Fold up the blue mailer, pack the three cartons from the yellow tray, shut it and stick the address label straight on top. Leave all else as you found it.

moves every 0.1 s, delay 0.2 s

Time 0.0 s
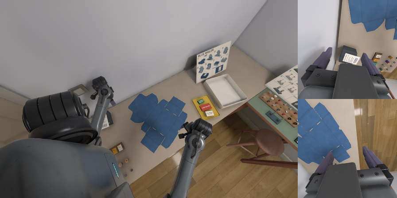C564 R568687280500600500551500414094e528645200 L432692347500600500552500414094e431649261 E559564

hold
B500499502
B501497506
B503494513
B505491520
B506488526
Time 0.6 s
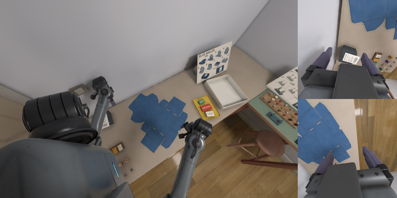C564 R568687280500600500551500414094e528645200 L432692347500600500552500414094e431649262 E559564

B507486532
B508483538
B510480544
B511478550
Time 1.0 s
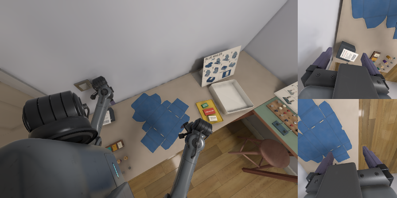C564 R568687280500600500551500414094e527645200 L432692347500600500552500414094e431649262 E559564

B513476555
B514474559
B515472563
B516470568
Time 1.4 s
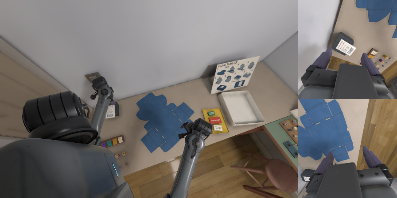C564 R568687281500600500552500414094e527645200 L432692347500600500552500414094e431649263 E559564

B517468572
B517467575
B518466577
B519465579
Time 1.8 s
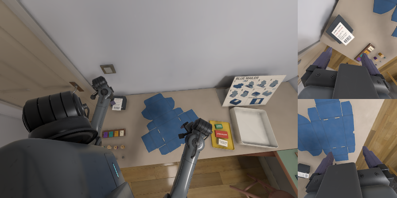C564 R568687280500600500551500414094e526645200 L432692347500600500552500414094e431649264 E559564

B520465581
B520464583
B520463584
B520463583
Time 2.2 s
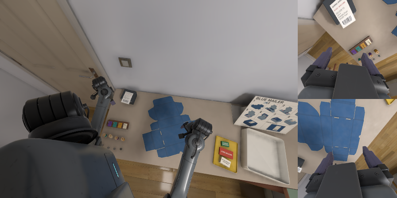C564 R568687280500600500551500414094e526645200 L432692347500600500552500414094e431649264 E559564

B520464583
B520464583
B520465581
B519465579
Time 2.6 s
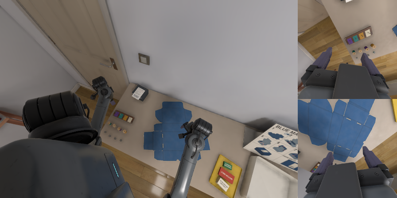C564 R568687280500600500551500414094e526645200 L432692347500600500552500414094e431649264 E559564

B518466577
B518467575
B517469572
B516471568
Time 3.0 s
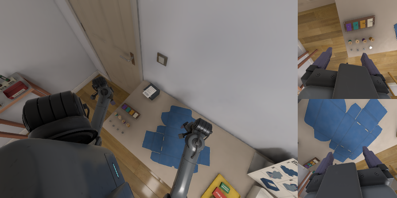C564 R568687280500600500551500414094e526645200 L432692347500600500552500414094e431649263 E559564

B515472563
B514474559
B512476554
B511478549
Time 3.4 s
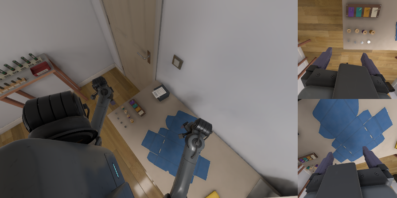C564 R568687280500600500552500414094e527645200 L432692347500600500552500414094e431649263 E559564

B510480543
B508483538
B507486532
B506489526
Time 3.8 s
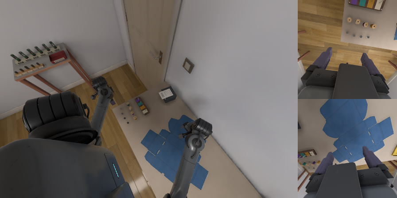C564 R568687280500600500551500414094e527645200 L432693347500600500552500414094e431649262 E559564

B504491519
B502494513
B501497506
hold
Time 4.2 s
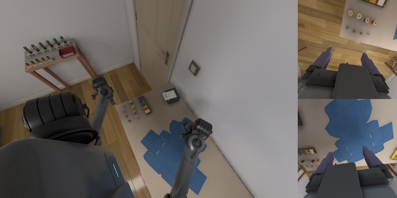C564 R568687280500600500551500414094e528645200 L432692347500600500552500414094e431649262 E559564

hold
hold
hold
R500503500 L500503500
R500510500e500509500 L500510500e501509500
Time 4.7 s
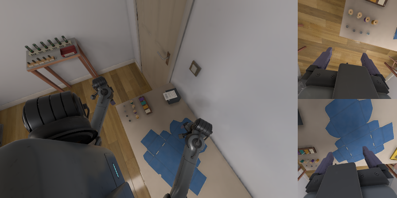C564 R568687280500600500551500414094e528645200 L432692347500600500552500414094e431649261 E559564

R500518500e500518500 L500518500e500518500
R500523500e500522500 L500522500e500522500
R500522500e500521500 L500522500e501521500
R500520500e500521500 L500520500e500520500
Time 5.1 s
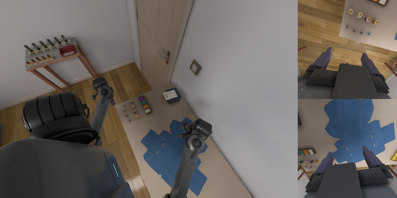C564 R568687280500600500551500414094e528645200 L432693347500600500552500414094e432649261 E559564

R500513500e501518500 L500514500e497518500
R500505500
hold
hold
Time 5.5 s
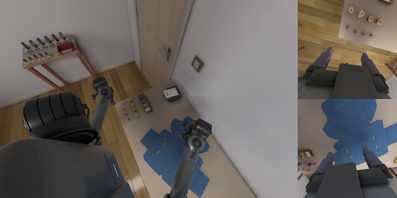C564 R568687280500600500551500414094e528645200 L432693347500600500552500414094e432649261 E559564

hold
hold
E496500
E478502
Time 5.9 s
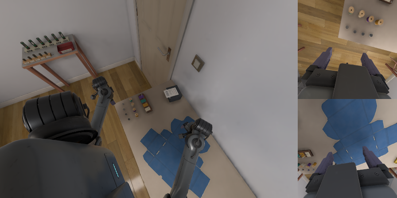C564 R568687280500600500552500414094e529645200 L432692347500600500552500414094e431649261 E559564

E449505
E415508
E386510
E370511
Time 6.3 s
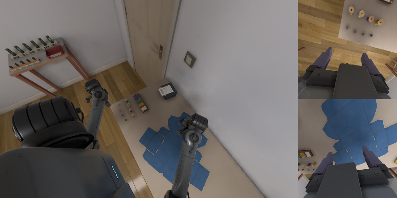C565 R563687288500600500562500421094e533645204 L419692337500600500562500422094e429649252 E552565

E367511
E380510
E406508
E442505
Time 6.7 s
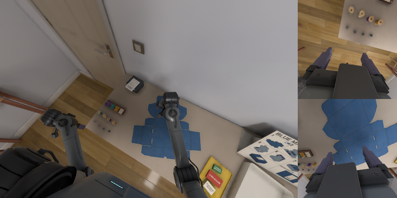C567 R528686312500600500594500465094e547644224 L380692278500600500594500465094e433649211 E520567

hold
hold
hold
hold
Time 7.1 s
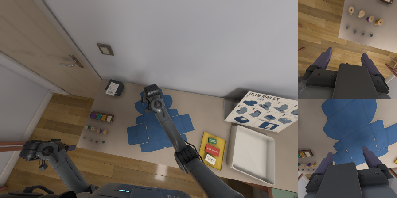C569 R509686315500600500600500491094e550644236 L374692245500600500600500491094e443648194 E505569

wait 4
L501500503
L501501507500501501500
L501502510500501502500
L502502514500501503500
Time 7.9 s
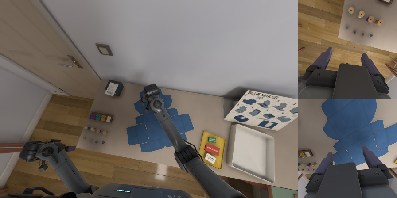C569 R508686315500600500600500491094e550644236 L374692245500600500600500491094e443648193 E505569

L503502518501502504500
L505502522501502504500
L507503526501503504500
L508503529502503505500e500501504
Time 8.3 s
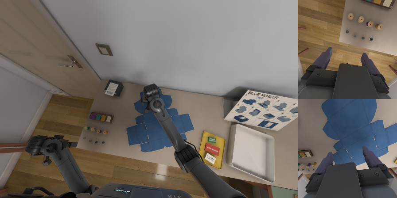C569 R508686315500600500600500491094e550644236 L375693252495600501599505489094e442648193 E505569

L511503533504503505500
L516503537505504505500
L519502540505504506500
L523502543506505506500
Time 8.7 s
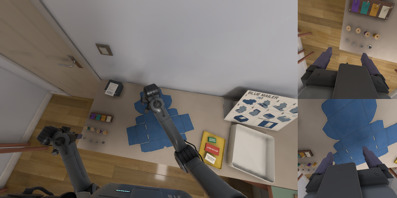C569 R508686315500600500600500491094e550644236 L380694266488599505598513484094e441649195 E505569

L530502545508506505500
L538502548510506504500e503501503
L544501548511506503500e501501501
L552500547512507501500e500501501
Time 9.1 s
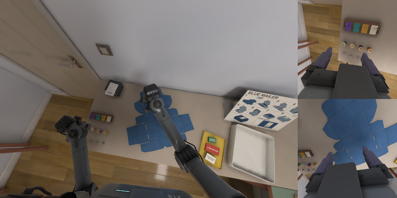C569 R508686315500600500600500491094e550644236 L391695285480597516595523479094e438649196 E505569

L562499545514508499500e500500502
L572498542515508497500e500500501
L581498535515509494500e500500501
L590497528515510491500e500500500
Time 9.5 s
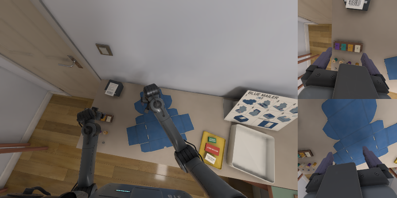C569 R508686315500600500600500491094e550644236 L416695305482592536592529474094e436649197 E505569

L599496518514511487500e500500498
L607494506513511484500e499500497
L612493491511512481500e498499496
L615492476508514477500e496499496
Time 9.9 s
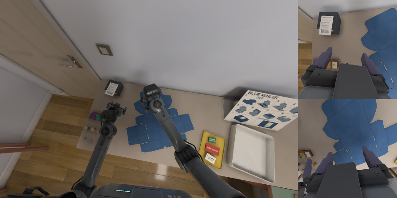C569 R508686315500600500600500491094e550644236 L456694316501583556591522466094e434649198 E505569

L610490465503513476500e492499502
L587489467497509479500e489501514
L558490478492506484500e486502526
L535494486489503490500e484502534
